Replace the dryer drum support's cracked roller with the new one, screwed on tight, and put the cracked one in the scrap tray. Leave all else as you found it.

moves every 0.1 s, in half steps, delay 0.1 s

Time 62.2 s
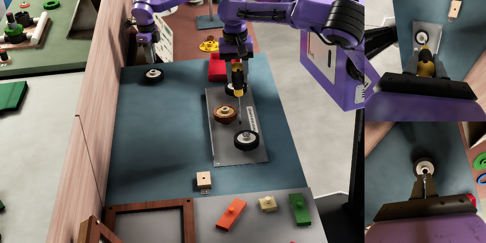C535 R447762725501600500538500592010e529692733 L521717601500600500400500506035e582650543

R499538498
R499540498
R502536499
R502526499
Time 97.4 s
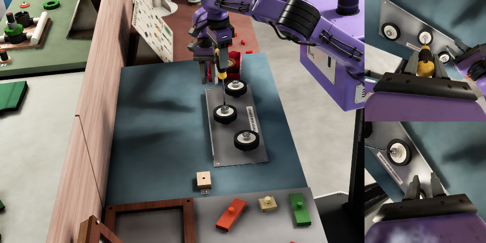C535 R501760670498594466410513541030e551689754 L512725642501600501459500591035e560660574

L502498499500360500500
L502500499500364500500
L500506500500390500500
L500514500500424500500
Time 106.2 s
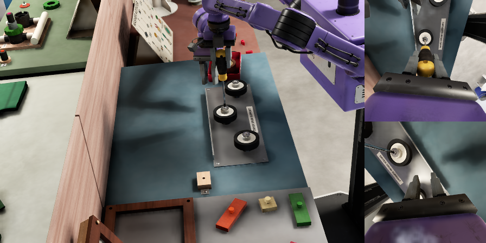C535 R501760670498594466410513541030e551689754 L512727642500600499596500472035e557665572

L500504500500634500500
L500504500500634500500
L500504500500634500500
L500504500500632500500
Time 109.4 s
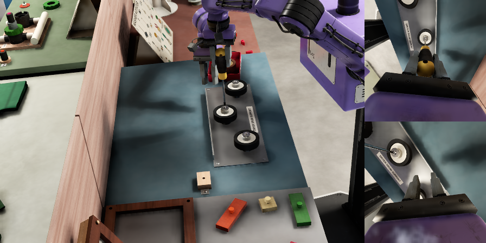C535 R501760670498594466410513541030e551689754 L512726642500600501402500518035e562657576

L502508499500514500500
L502502499500562500500
L502502499500598500500
L500504500500624500500e489514492
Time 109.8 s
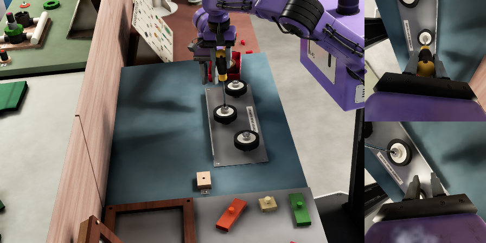C535 R501760670498594466410513541030e551689754 L512727642500600501404500528035e562657576

L499504498499634498500
L499504498500636500500
L502504499500628500500
L502502499500592500500
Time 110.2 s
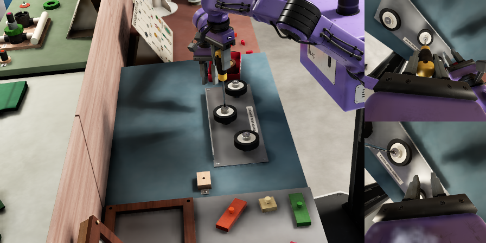C535 R501760670498594466410513541030e551689754 L512727642501600500450500587035e560660575

hold
hold
hold
hold
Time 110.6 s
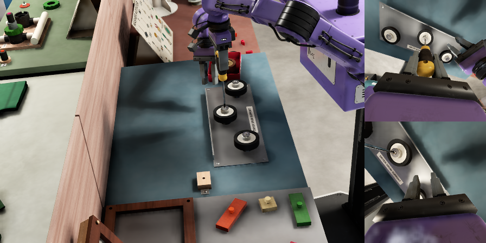C535 R501760670498594466410513541030e551689754 L512727642500600500478500597035e559661574

L499502498499546498500
L499504498499590498500
L499504498499626498500
L501504497500632500500e495506496
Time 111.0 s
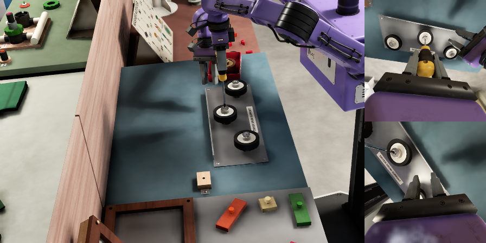C535 R501760670498594466410513541030e551689754 L512727642501600500507500600035e559662574

L501504497500634500500
L501504497500634500500
L500504500500636500500
L500504500499636498500
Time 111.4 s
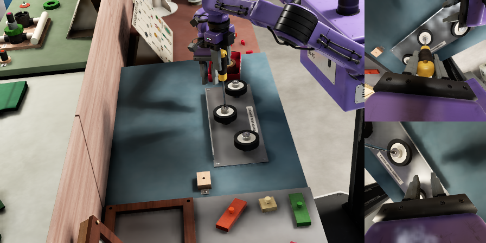C535 R501760670498594466410513541030e551689754 L512727642500600500575500566035e558663573

L499504498499636498500
L499504498500634500500
L501504497500634500500
L500504500500634500500
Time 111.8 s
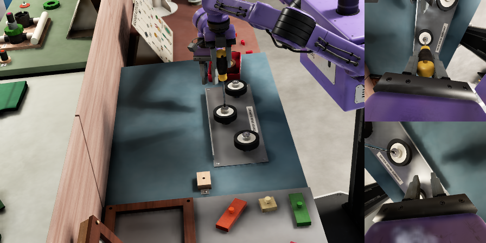C535 R501760670498594466410513541030e551689754 L512727642500600499600500493035e557665572

L500504500500636500500e499502498
L500504500499636498500
L500504500500636500500
L500504500500636500500
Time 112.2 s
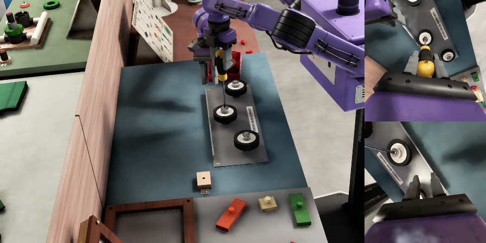C535 R501760670498594466410513541030e551689754 L512727642499600500565500424035e556665571

L500504500500634500500
L499502498500624500500
L499496498500574500500
L499490498500514500500
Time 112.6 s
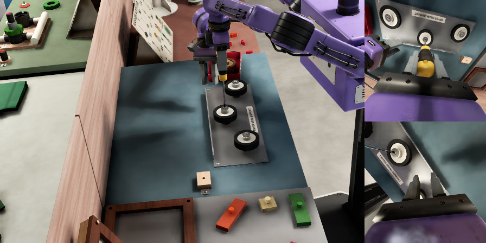C535 R501760670498594466410513541030e551689754 L512727642499600500495500400035e556666571

L500488500500444500500
L500490500500396500500
L503496501500370500500e507490508
L502498499500362500500
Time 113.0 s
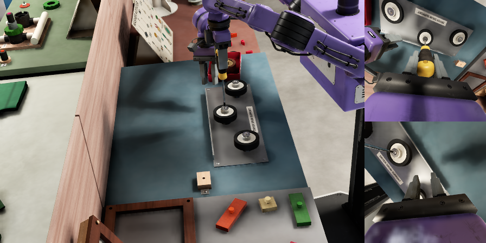C535 R501760670498594466410513541030e551689754 L512726642499600500527500404035e556666571

L500498500500362500500
L500498500500362500500
L500500500500360500500
L502500499500360500500
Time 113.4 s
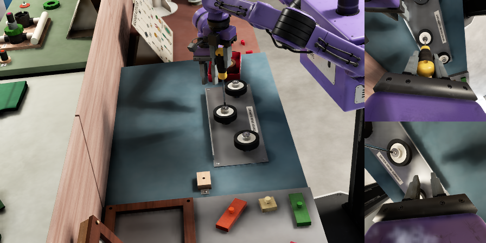C535 R501760670498594466410513541030e551689754 L512726642500600499589500454035e557665572

L502500499500360500500e506490506
L502498499500362500500
L500498500500360500500
L500498500500360500500
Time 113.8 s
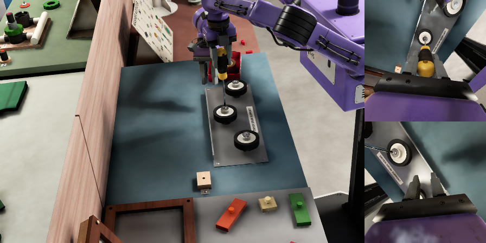C535 R501760670498594466410513541030e551689754 L512726642501600499594500535035e558663573

L500500500500360500500
L500500500500362500500e508488507
L500500500498362501500
L500498500498360501500
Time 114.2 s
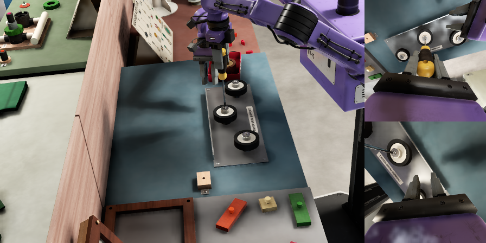C535 R501760670498594466410513541030e551689754 L512726642501600500538499593035e558662573

L500498500498360501500
L502498499500360500500
L502500499500360500500
L502500499500360500500e514484508
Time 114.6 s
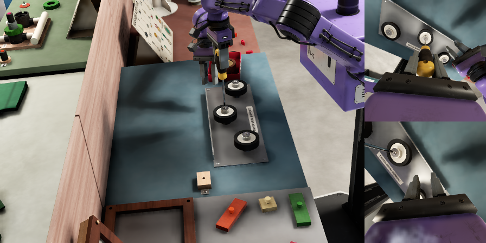C535 R501760670498594466410513541030e551689754 L512726642501600500457500590035e560660575

L500500500500360500500
L500500500500366500500
L500506500500390500500
L500512500500424500500
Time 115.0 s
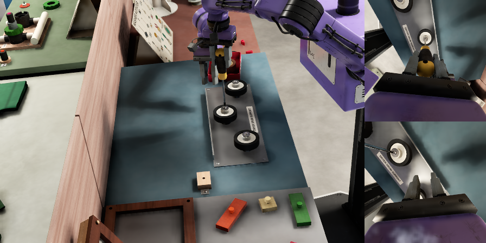C535 R501760670498594466410513541030e551689754 L512726642500600501405500531035e562658576

L500512500500472500500
L502506499500514500500
L502502499500560500500
L502502499500590500500
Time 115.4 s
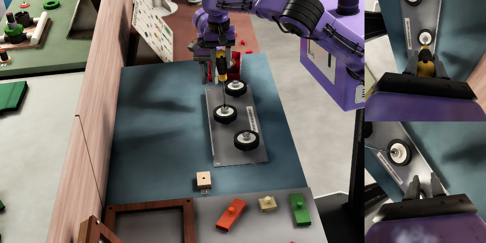C535 R501760670498594466410513541030e551689754 L512727642500600501401500515035e562657577

L499502498500578500500
hold
hold
hold
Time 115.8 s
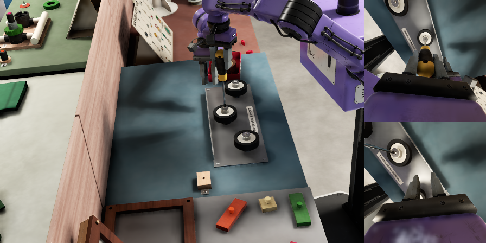C535 R501760670498594466410513541030e551689754 L512727642500600501414500551035e561659575

L500502500
L500502500499508498500
L500502500500542500500e499502503
L500504500500584500500
L502504499500614500500
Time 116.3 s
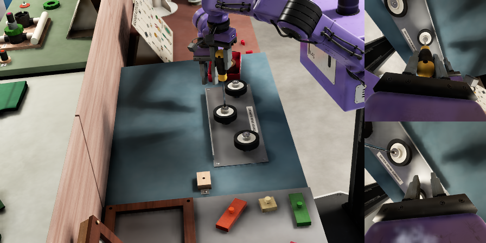C535 R501760670498594466410513541030e551689754 L512727642500600501418500557035e561659575

L502504499500626500500
L500504500500628500500
L499504498500630500500
L499504498500628500500
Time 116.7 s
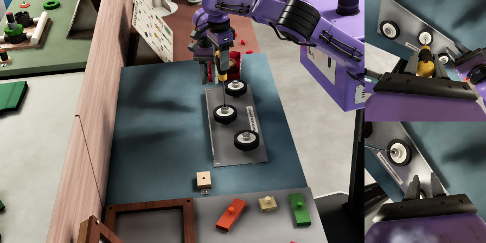C535 R501760670498594466410513541030e551689754 L512727642500600500473500596035e559661574

L499504498500628500500e494508497
L499504498500628500500
L500504500500630500500
L500504500500630500500
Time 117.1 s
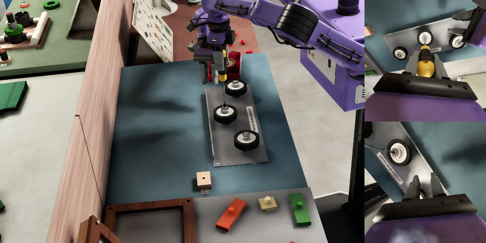C535 R501760670498594466410513541030e551689754 L512727642501600500546500589035e558662573

L500504500500626500500
L499504498499610498500
L499504498500592500500
L499504498500578500500
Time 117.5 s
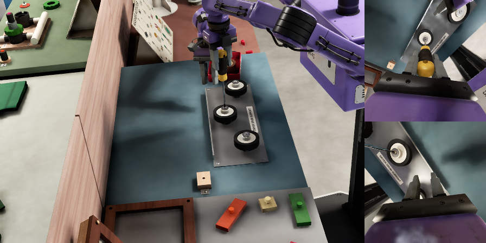C535 R501760670498594466410513541030e551689754 L512727642500600499594500535035e557664572

L500504500500572500500
L500504500500572500500
L500504500500572500500
L500504500500574500500e500498500
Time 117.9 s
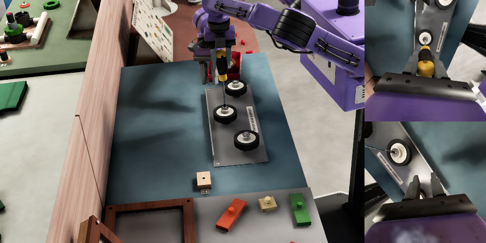C535 R501760670498594466410513541030e551689754 L512727642500600499600500492035e557665572

L500504500500570500500
L500504500500556500500
hold
hold
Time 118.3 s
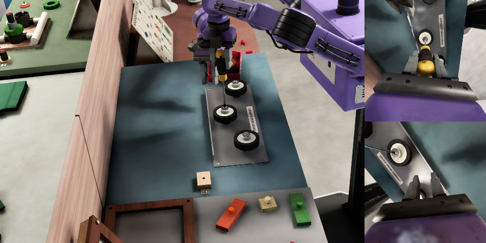C535 R501760670498594466410513541030e551689754 L512727642500600499592500461036e557665572

L503502501500520500500
hold
hold
R499490503496496500526 L501500502500510500500
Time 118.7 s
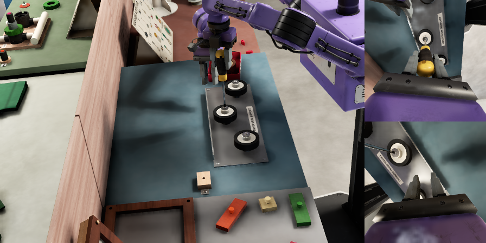C535 R501760670498594466410513541030e551689754 L512727642499600500591500458036e557665572

R498480505489492501500 L500498500499502498500
R498462513479486503500 L500488500
R498448517472480504500 L503476501500502500500
R498436522466476505500 L503464501503500501500
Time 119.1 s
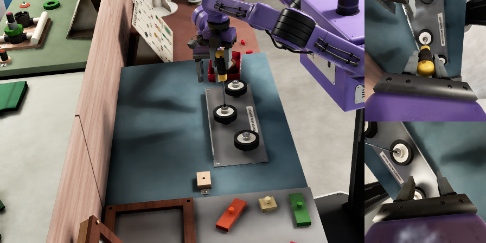C535 R501757671499592461408514536056e553692757 L511727642500600499591500458035e557665572

R500430521463474504500 L505450502507494501500
R504428519462474505500 L506438503514486501500
R507428517462474505500 L512448505520478503500
R505434509462474505500 L506476506524472502500
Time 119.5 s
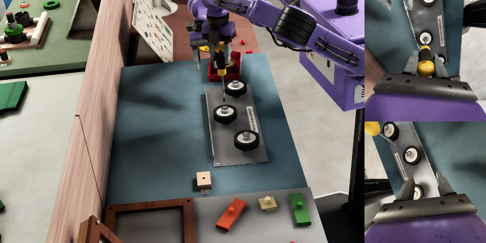C535 R500745674503582443403518519056e561701762 L512721643500600503592501461035e558663571

R501440502461472504500 L501490506526468501500
R504448491462472505500 L501500506528468500500
R509454483462472505500 L503500505528466500500
R515460473462474505500 L506502506529468502500
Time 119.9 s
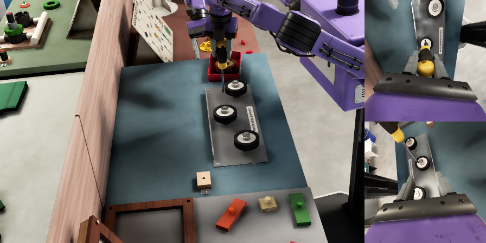C535 R501735675512567426401517499056e564704763 L512718644496598517597507479035e558664563

R515464469462474505500 L504502507529466502500
R516468463463474503500 L504504507527468503500
R515470462462474505500 L503504505526468501500
R518470458462474505500 L503504505526468501500
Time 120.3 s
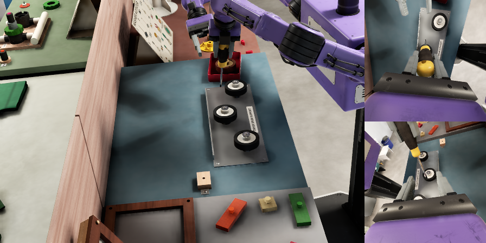C535 R503728670522549416403511481056e562702762 L513718645490594532599510500035e559667553

R518472455463476504500 L503506505526470501500
R520480454470478503500 L503504505522476502500
R520490454478484501500 L502504503516484500500
R517498461488490502500 L503500501509490500500
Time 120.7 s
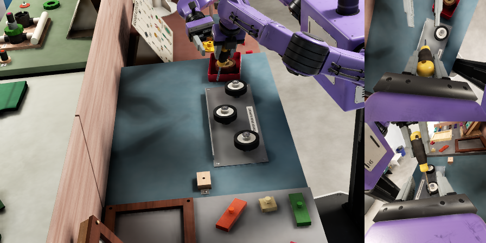C535 R506723663534532412406503465056e556697759 L514719646482588543598510519035e560670546

R513502470494496501500
R509502483
hold
L500500500
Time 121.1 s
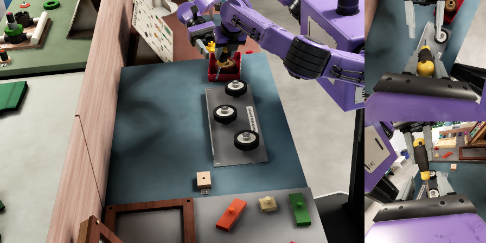C535 R509723657538527411408500460056e553695757 L514719646481587546597509524035e560671545

hold
hold
R502500495
R505502488
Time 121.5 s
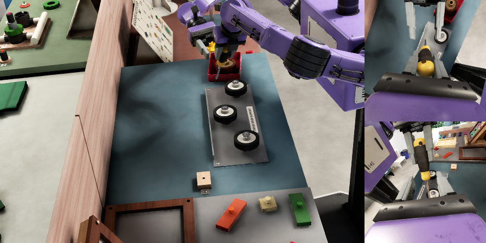C535 R509724657538527411408500461056e553695757 L514720646481587546597509524035e560671545

R510506476
R515510469
R518510462
R518510462
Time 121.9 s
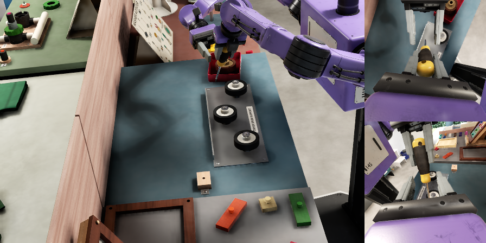C535 R511725653538527411408500460056e552694756 L514720646481587546597509524035e560671545

R515508469
R511506478
hold
R503502496
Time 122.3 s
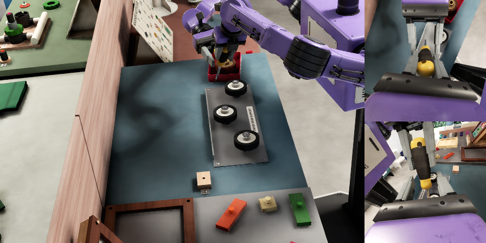C535 R513726648538527411408500461056e550693755 L514720646481587546597509524035e560671545

hold
R502500499500500500460
R500500500500500500460
R500500500500500500460
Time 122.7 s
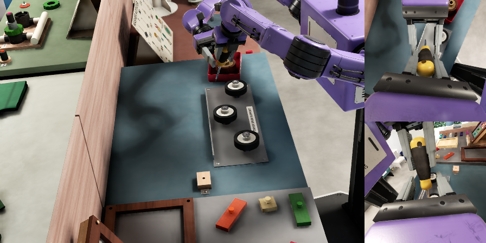C535 R513726648538527411408500461038e550693755 L514720646481587546597509524035e560671545

R500500500500500500470
hold
hold
L500500500500500500521
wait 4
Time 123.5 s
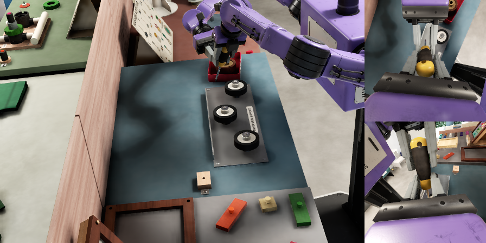C535 R513726648538527411408500461030e550693755 L514720646481587546597509524055e560671545

hold
L503492496
L505480488
L510458476
L514436460
